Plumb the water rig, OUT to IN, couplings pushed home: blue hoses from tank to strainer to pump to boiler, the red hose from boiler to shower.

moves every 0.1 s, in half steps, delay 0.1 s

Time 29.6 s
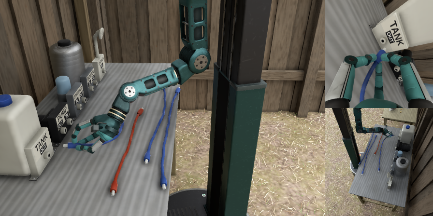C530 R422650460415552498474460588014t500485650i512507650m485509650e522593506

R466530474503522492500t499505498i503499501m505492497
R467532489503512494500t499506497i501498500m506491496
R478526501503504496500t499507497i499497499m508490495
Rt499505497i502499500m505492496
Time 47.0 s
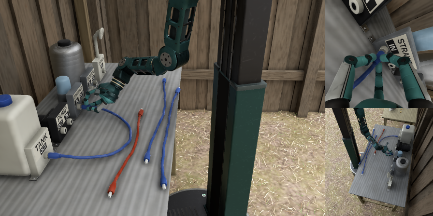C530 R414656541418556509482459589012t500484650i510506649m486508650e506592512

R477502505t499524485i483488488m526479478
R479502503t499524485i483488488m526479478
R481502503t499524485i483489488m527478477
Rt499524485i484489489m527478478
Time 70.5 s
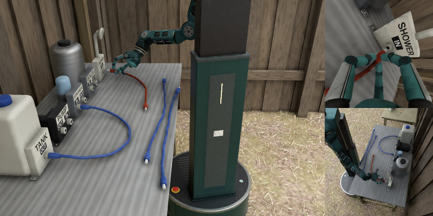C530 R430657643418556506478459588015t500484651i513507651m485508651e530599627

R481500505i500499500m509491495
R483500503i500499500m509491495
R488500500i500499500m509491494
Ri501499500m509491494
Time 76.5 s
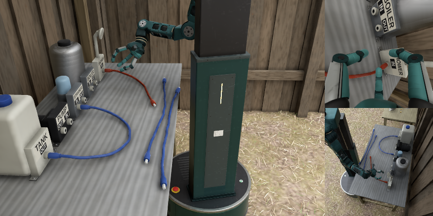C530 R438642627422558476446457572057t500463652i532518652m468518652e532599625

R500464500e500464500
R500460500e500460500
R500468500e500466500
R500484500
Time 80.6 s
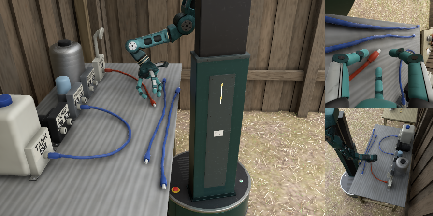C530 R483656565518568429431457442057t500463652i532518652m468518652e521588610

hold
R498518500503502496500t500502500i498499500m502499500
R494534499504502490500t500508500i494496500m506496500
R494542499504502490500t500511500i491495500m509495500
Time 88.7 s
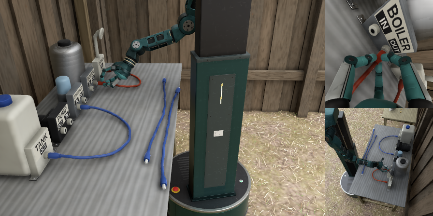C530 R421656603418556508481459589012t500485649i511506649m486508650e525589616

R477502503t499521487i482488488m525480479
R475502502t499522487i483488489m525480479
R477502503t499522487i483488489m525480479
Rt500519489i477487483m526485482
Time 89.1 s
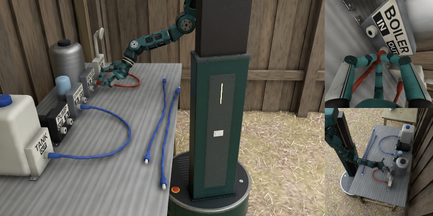C530 R420656603418557508481459589012t500486649i511506649m486508650e522589616

hold
hold
R488502502
R496502501
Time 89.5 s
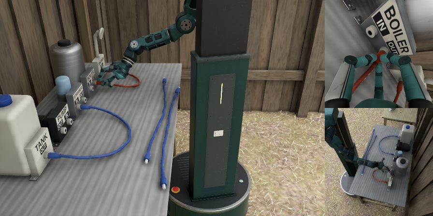C530 R420656603418557508481459589012t500485649i511506649m486508650e523589616

R498502500
R502502500
hold
hold
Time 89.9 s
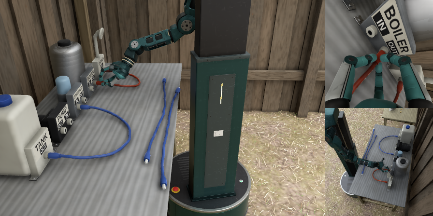C530 R420656603418556508481459589012t500485649i510506649m486508650e524589616

hold
R498502500t500510495i488493493m514492492
R496502499t500499500i499500500m501500500
R498500500i501500500m499500500
Rt500499500i502501500m499501500
R498498500t500499499i503501500m499501499
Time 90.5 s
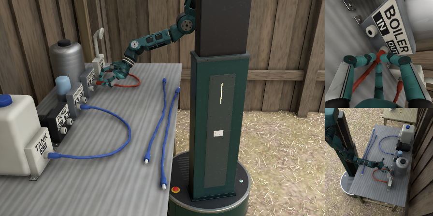C530 R420656603418557508481459589015t500483650i511506649m484509651e524589616

R500496500t500498500i503502501m498501500
R502496500t500489501i511506502m491505501
Rt500483502i516510503m485508501
Rt500484502i516509502m487507501
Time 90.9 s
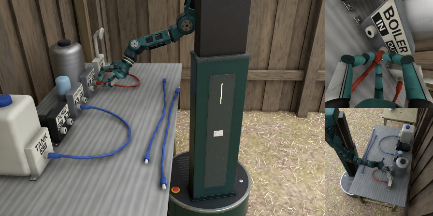C530 R420656603418557508481459589036t500473651i521512651m476514651e524589616

hold
Ri506503501m497502501
R500498498
R504484499
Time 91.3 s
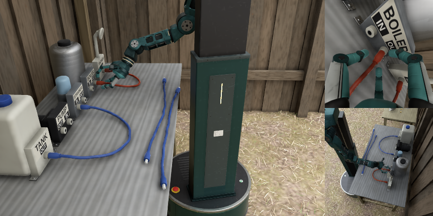C530 R420655603418557508481459589057t500463652i532518652m468519652e525589616

R512468498t500499500
R527454494502494500500
R542446488502488500500
R560456479502478498500
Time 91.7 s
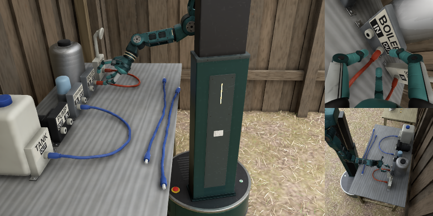C530 R425646601418557505477458588058t500463652i532518652m468519652e533592616

R575472471503470496500
R582482468500464498500
R582484466500464498500
R580486466502464498500
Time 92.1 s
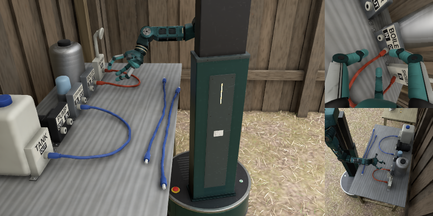C530 R442641594420559486455458579058t500463652i532518652m468519652e546593617

R580486468503464496500
R580484468503466496500
R580484468502466498500
R580484466502464498500
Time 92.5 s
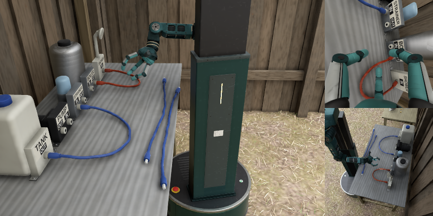C530 R460638587427561467436458564058t500463652i532518652m468519652e557593617

R580484466503464496500
R578484466501466496500
R574486469501468496500
R558488477502474498500
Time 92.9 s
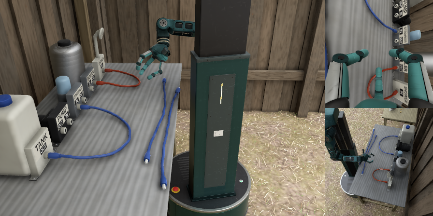C530 R477635579439563451421459545058t500463652i532518652m468519652e564592617

R541492484502482498500
R522496491500490498500
hold
hold
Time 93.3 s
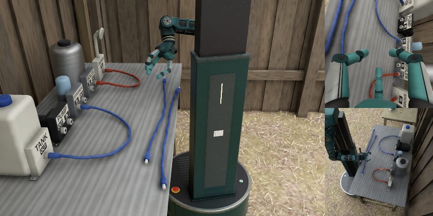C530 R483633577444563447417459538058t500463652i532518652m468519652e567592618

hold
hold
hold
B497500498
B489500493
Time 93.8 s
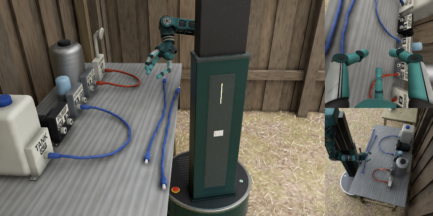C530 R483634577444563447417459538058t500463652i532518652m468519652e566592617

B478500486
B466501478
B455501471
B446502467
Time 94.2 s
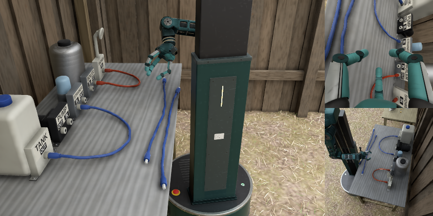C530 R483634570442563449419459542058t500463652i532518652m468519652e569592603

B440502463
B436502460
B434502459
B435503459
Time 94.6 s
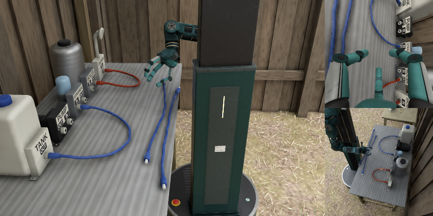C530 R483634551436563456424459551058t500463652i532518652m468519652e572592575

B438502461
B442502465
B450502469
B459501474
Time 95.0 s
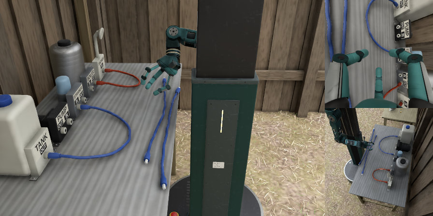C530 R481634533432564464431459559058t500463652i532518652m468519652e572592548

B470501483
B481501489
B493500496
B499500509
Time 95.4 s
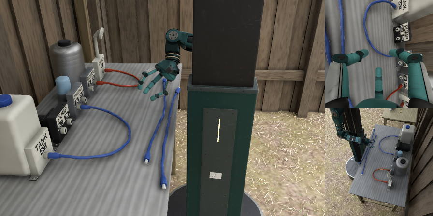C530 R479634525430564468434459563058t500463652i532518652m468519652e572592538

B501500525
R500500502 B500500542
B500500555
B500500564
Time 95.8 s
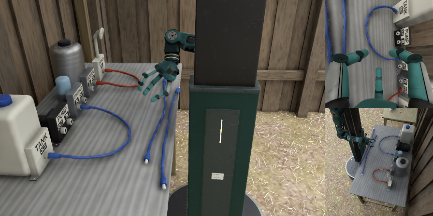C530 R480634520433563461428459557058t500463652i532518652m468519652e570592540

R501500496 B500500570
B500500570
B500500567
B500500559
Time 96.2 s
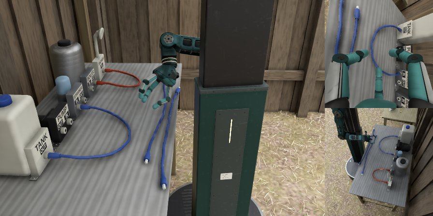C530 R482634503444563447418459539058t500463652i532518652m468519652e566592544

B500500548
B500500533
B500500516
R500500502
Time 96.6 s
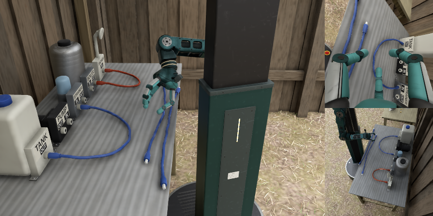C530 R485634496449564442414459530058t500463652i532518652m468519652e564592545

hold
hold
hold
hold
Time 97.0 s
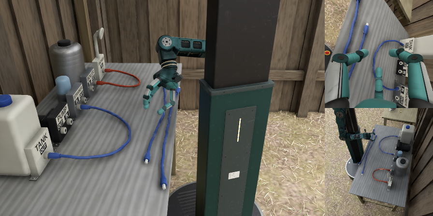C530 R485634496449563442414459530058t500463652i532518652m468519652e564592545

R500502500
R500514500e500514500
R500530500e500530500
R500540500e500540500
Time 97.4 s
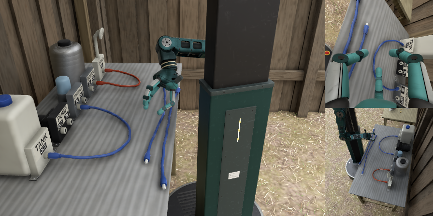C530 R485637496449564442414459530058t500463652i532518652m468519652e564595545

R500540500e500542500
R500532500e500538500
R500516500e500520500
hold
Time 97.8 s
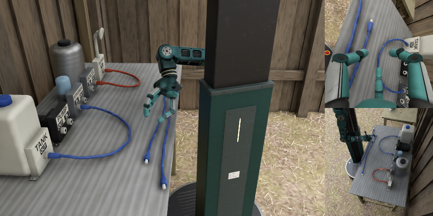C530 R485644496449563442414459530058t500463652i532518652m468519652e564602545

hold
hold
hold
R497500481500490500500
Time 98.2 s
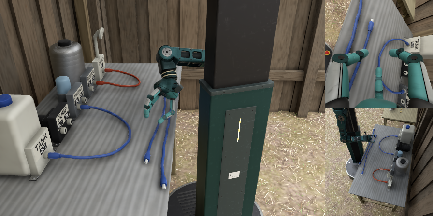C530 R485644496449563442414459530058t500463652i532518652m468519652e564602545

R494500461502478498500
R492502446502468498500
R489502438502464498500
R490500434500464498500
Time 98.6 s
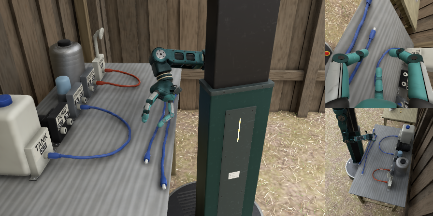C530 R483644485463565433409459511058t500463652i532518652m468519652e552603544

R490500434500464498500
R490504436502464498500
R489510440504464499500
R492526450503470496500
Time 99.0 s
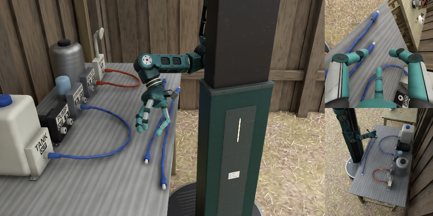C530 R482645471482566427409460486058t500463652i532518652m468519652e536602537

R493544465503478496500
R497548483503486496500
R500540498
R501524504502498498500
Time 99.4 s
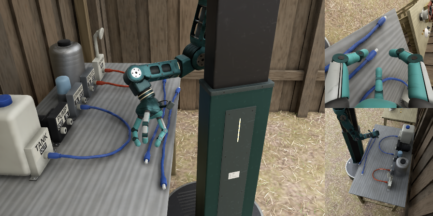C530 R481654466492567427410463475058t500463652i532518652m468519652e529601533

hold
hold
hold
hold
R499518496t500505500i495497500m505497500
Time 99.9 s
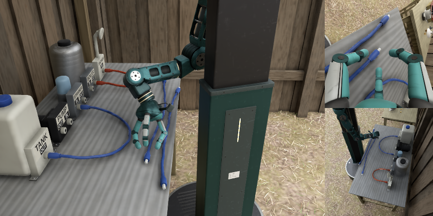C530 R481655467493568427410464475058t500463652i532518652m468519652e528600533

R499538494500498502500t500510500i491495500m510494500
R499546494t500511500i490494500m510494500
R499540496t500511500i490494500m511494500
R498526498t500511500i490494500m511494500
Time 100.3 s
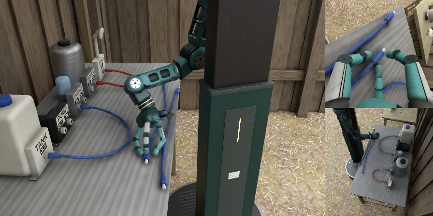C530 R481663465494567426411463474031t500477651i522513653m479512652e526600532

R500518502t500509501i489494500m510494500
Rt500503502i493496500m503499501
Rt500499499i497498497m504498497
Rt500503497i492496494m509495494
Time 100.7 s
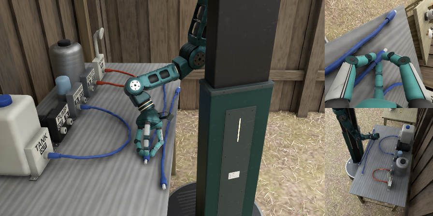C530 R481663465493567426411462474017t500483651i514508652m485509652e525599531

Rt500507495i489493491m513492491
R502514502t500507497i489493493m512493493
hold
Ri490494495
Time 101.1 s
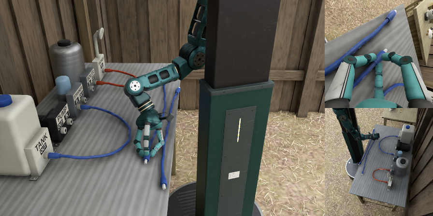C530 R481664465493567426411462474016t500483650i514508650m485509651e525599531

R502510502
R502500502
R502488502
R502470502
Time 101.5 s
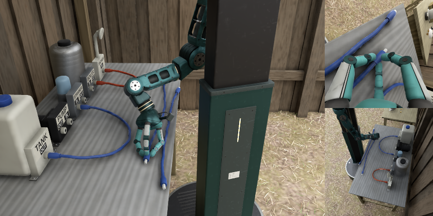C530 R481662466493568427411463474014t500483651i510506649m485508651e526600532

R502460500t500506497i497498499m510494495
R502472500t500504498i502500501m507495496
Ri502500501m507495496
Rt500505498i502500501m507494496
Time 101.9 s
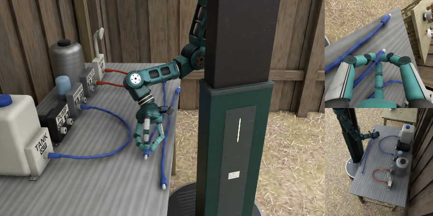C530 R481657466493568427411463474015t500482651i511506649m485508651e527600532

Ri501499501m507494496
R498496500i501499500m507494496
R498478502500502500500i500499500m507494496
R493460505500506500500i500499500m506493496
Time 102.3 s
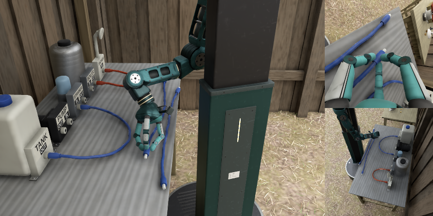C530 R481655466493568427411463474015t500482651i512507650m485508651e528600533

R477462515500516500500i501499500m506493496
R460472522498528500500i501499500m506493496
R449484527498536500500t500506497i501499500m506493496
R447494528498538500500i501499501m506493496
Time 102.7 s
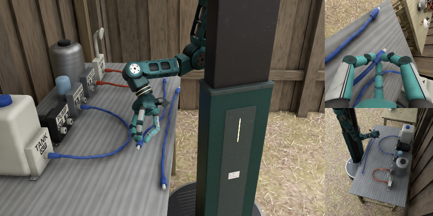C530 R472649471477567430407463494016t500482651i512507650m485508651e529601535

R447500530498538502500i501498501m506493496
R447502530500538502500i501498500m506492496
R447500528500538502500i501498500m506492496
R447500528498538502500i501498500m506492496
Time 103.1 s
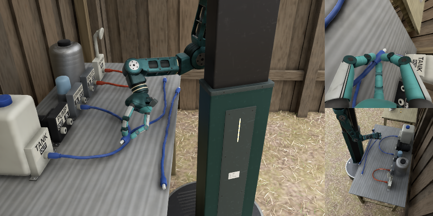C530 R461649476460567437409462517016t500482651i512507650m485509651e530601537

R449500528498538502500i501498500m506492496
R451500529498536500500t500506497i501498500m506492496
R453498531500536502500i501498500m506492496
R455498531499538504500i501498500m506492496
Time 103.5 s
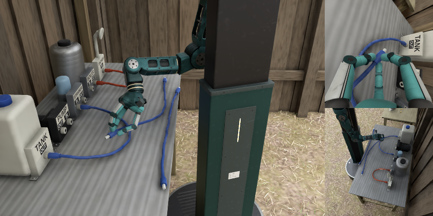C530 R450649483444566449417462542016t500483651i512507650m485509651e531601538

R461500532497538504500i501498500m506492496
R464500535497538504500i501498500m506492496
R468500539499538504500i501498500m506491496
R471500540499538506500i501498500m506491496
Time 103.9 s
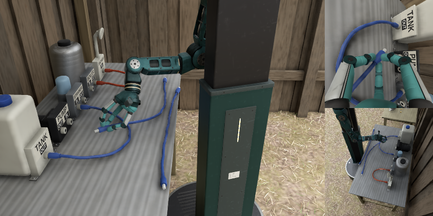C530 R441649491431564466433461563016t500483650i512507650m485509651e533602539

R473500540499536506500t500507497i501498500m506491495
R475500541499536506500i501498500m506491495
R475498541499538508500i501498500m506491495
R475500541499538508500i501498500m506491496
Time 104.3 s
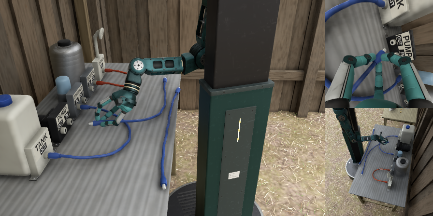C530 R435649501421560486455459579016t500483650i512507650m485508651e536602539

R471504542497536506500i501498500m506491496
R466510539497534506500i501498500m506491496
R459520532499528506500i501498500m506491495
R456530522499518504500i501498500m507490495
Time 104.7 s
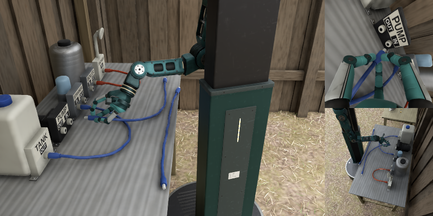C530 R428651509417556505478459588016t500483650i512507650m485509651e534602539

R459530514500508502500i501498500m507490495
R469526507t500508496i500497500m508490494
R484516501t500510495i498496499m509489493
Rt500507497i501498500m506491496
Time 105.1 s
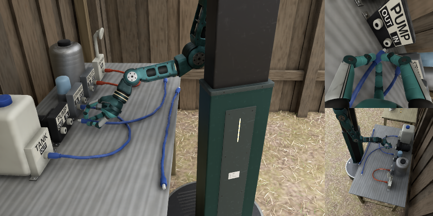C530 R421657511417556508481459589015t500483650i512507650m485508651e528601538

Ri502499500m506491496
Ri502499500m506491496
R500500500i501498500m506491495
Ri501498500m506491495
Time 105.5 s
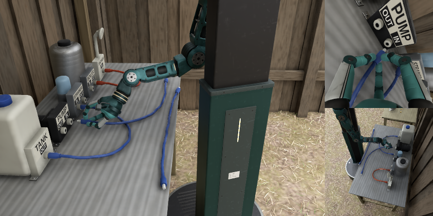C530 R421656511417556508481459589016t500483650i513507650m485509651e527601538

Ri501498500m506491495
Ri501498500m506491496
Ri501498500m506491496
R492500499500502498500i501498500m506491496
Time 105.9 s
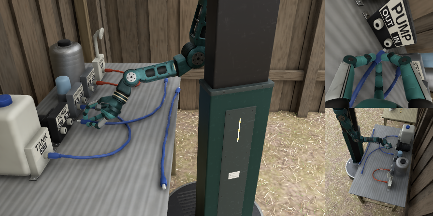C530 R421657511417556508481459589016t500483650i512507650m485509651e527601538

R482500497i501498500m506491495
R478502497500502498500i501498500m506491495
R478502497i501498500m506491495
R480500499500502500500i501498500m506491496
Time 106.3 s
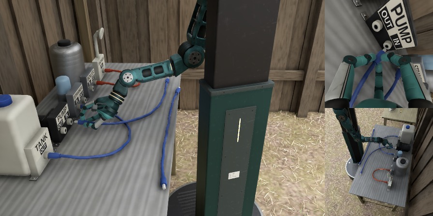C530 R417657511418557509482459589016t500483650i512507650m485509651e523599536

R482500501i501498500m506491496
R484500501i501498500m506491496
R486500502i501498501m506491496
Ri501498500m507491495
